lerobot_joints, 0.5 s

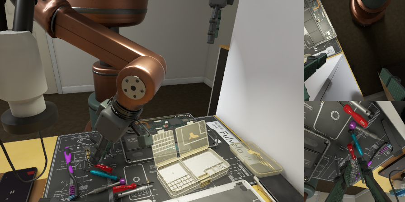R joints 9 44 -23 70 52 -96 6, 302 -560 53, -47 2 -88, -4 -100 0, 19. L joints 75 23 -84 97 76 -78 89, 507 -57 294, 0 0 -100, 0 100 0, 138. Torso joints 632. Camera 570 -888 422, -31 84 -45, 93 36 3
{"right_j1.pos": 9.4, "right_j2.pos": 44.2, "right_j3.pos": -23.4, "right_j4.pos": 69.6, "right_j5.pos": 51.5, "right_j6.pos": -96.0, "right_j7.pos": 6.1, "right_grip.pos": 14, "left_j1.pos": 75.4, "left_j2.pos": 23.2, "left_j3.pos": -84.3, "left_j4.pos": 96.6, "left_j5.pos": 76.1, "left_j6.pos": -78.5, "left_j7.pos": 89.2, "left_grip.pos": 100, "t1.pos": 632.0}

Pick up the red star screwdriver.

{"right_j1.pos": 9.2, "right_j2.pos": 43.8, "right_j3.pos": -23.7, "right_j4.pos": 68.8, "right_j5.pos": 51.1, "right_j6.pos": -95.1, "right_j7.pos": 5.9, "right_grip.pos": 14, "left_j1.pos": 75.4, "left_j2.pos": 23.2, "left_j3.pos": -84.3, "left_j4.pos": 96.6, "left_j5.pos": 76.1, "left_j6.pos": -78.5, "left_j7.pos": 89.2, "left_grip.pos": 100, "t1.pos": 632.0}
